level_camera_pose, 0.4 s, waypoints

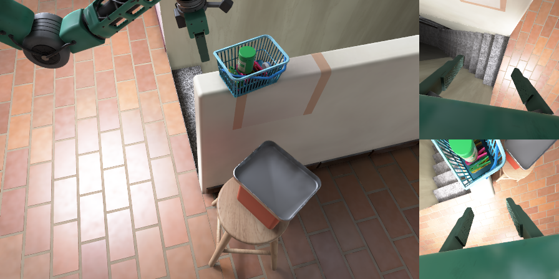R -15 572 633, 17 99 3, 19 0 -98, 68. L -32 533 1014, 26 95 -16, -95 21 -24, 104. Base. Camera 1596, 1 86 52, 100 -1 0
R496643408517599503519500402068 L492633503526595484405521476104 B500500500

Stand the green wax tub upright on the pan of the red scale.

R509643414525595484470492405066
